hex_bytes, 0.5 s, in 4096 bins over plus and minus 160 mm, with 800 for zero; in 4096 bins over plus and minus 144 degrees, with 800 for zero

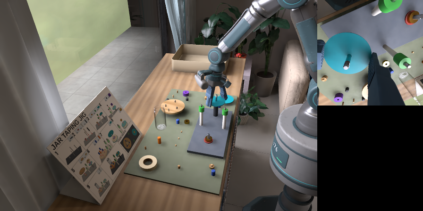R 194 740 1064, -15 98 -9, -84 -17 -52, 85. Base. Camera 856, -4 57 82, 100 8 0

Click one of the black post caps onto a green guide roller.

7FA7FF7F5800802800000800800800
